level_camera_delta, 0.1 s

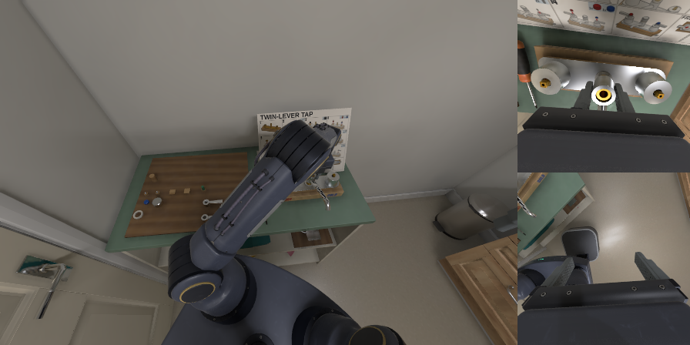R 470 297 99, 0 100 0, 90 0 -43, 110. L 221 621 467, -1 100 1, 99 1 13, 38. Base. Head 25 52. Camera 1584, 0 78 62, 100 0 0

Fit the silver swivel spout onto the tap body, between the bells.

R500500500500500500500 L500516500500500500462 B500500500
